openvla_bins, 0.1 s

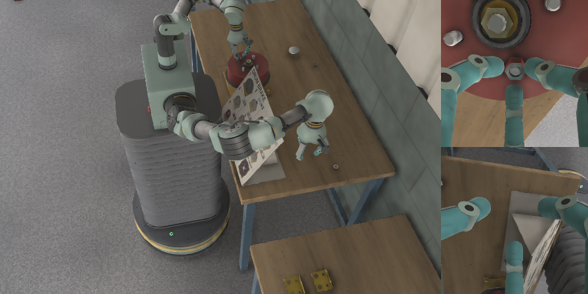R 299 13 1492, 1 60 80, -99 -13 11, 50, tips 0 -33 147, 28 16 147, -28 17 146. L 91 -435 2040, 12 66 74, -35 73 -59, 23, tips 0 19 146, 17 -10 147, -16 -10 146. Base. Camera 1518, 0 -61 -80

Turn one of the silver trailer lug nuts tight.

128 128 128 128 128 128 90 128 128 128 128 128 128 128 128 128 128 128 128 123 100 97 42 128 128 128 128 128 128 128 128 128 128 128 128
